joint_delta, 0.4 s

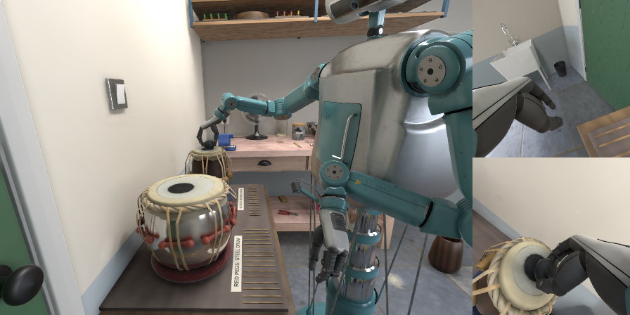R joints 28 61 -18 99 47 -70 30, 501 -455 296, 1 0 -100, 98 -21 1, 42, tips 17 18 124, 21 75 125, 5 74 125. L joints -13 18 -37 127 -38 -112 125, 269 239 140, 34 0 -94, 0 -100 0, 11, tips 15 -29 125, 15 -65 126, 6 -44 74. Torso joints 427. Base. Camera 482 638 526, -10 -96 -27, -99 11 -3

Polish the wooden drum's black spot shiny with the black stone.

R498473482548457467551485t504542485i499472491m500486496 L500499498501497498500499t500500500i500500500m500500500 B500500500
